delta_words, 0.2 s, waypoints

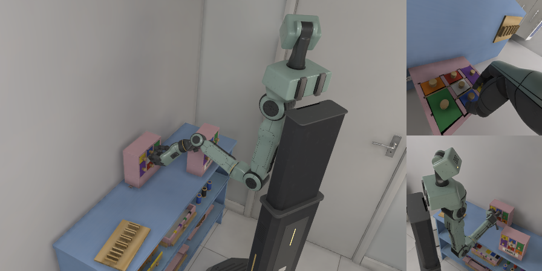R -166 1190 1520, -80 22 56, -40 50 -77, 24, tips 19 26 148, 19 86 150, 8 52 89, -13 49 80. Base. Camera 1375, 4 57 82, 100 -8 0

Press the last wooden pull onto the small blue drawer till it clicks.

R right 23 up 10 near 12 tipaway 0 close 1t500500500i500499500m500500500r500500499
